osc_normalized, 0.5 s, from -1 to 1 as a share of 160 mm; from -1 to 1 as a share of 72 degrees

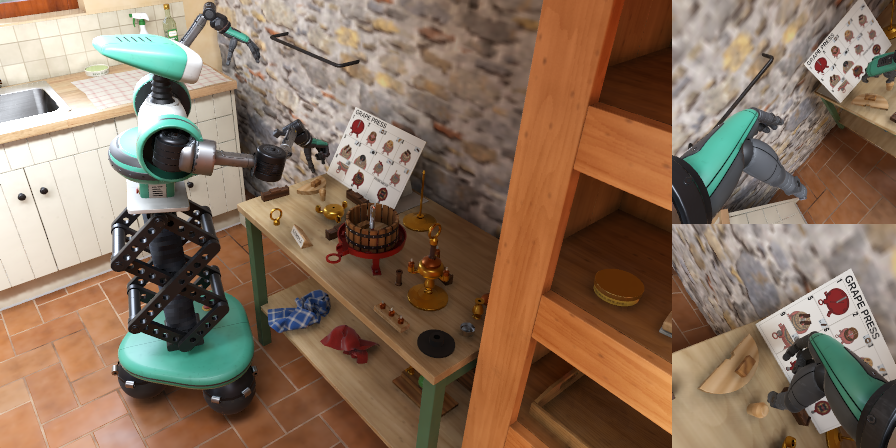R 581 125 862, 17 -13 -98, 76 65 5, 37, tips 15 11 125, 15 82 125, 6 43 74, -10 41 66, -21 39 60. L 377 461 1192, 0 0 -100, -100 0 0, 96, tips 15 12 123, 21 -106 124, 4 -106 125, -13 -107 122, -28 -104 102. Base. Camera 40 -1794 1889, 25 80 -55, 95 -31 -1

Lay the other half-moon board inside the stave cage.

[-0.019, 0.134, -0.169, -0.002, -0.002, 0.010, 0.24, 0.000, 0.000, 0.000, 0.000, 0.000, 0.000, 0.000, 0.000, 0.000, 0.000, 0.000, 0.000, 0.000, 0.000, 0.000, 0.000, 0.000, 0.000, 0.000, 0.000, 0.000, -1.00, 0.000, 0.000, 0.000, 0.000, 0.000, 0.000, 0.000, 0.000, 0.000, 0.000, 0.000, 0.000, 0.000, 0.000, 0.000, 0.000, 0.000, 0.000]
